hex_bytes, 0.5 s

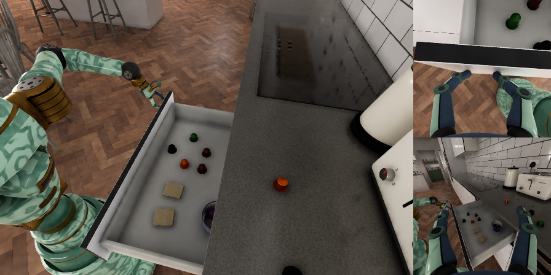R -235 214 37, 65 7 76, 76 1 -65, 83, tips 0 -50 96, 0 49 97. L -167 548 647, 57 81 -12, -21 0 -98, 27, tips 0 19 96, 0 -19 96. Camera 1376, 2 75 66, 100 -2 0

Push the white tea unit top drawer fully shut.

7FC8118027FE800800000800800800800800800C9A813B9584FA0C7BFACD800800800800800800
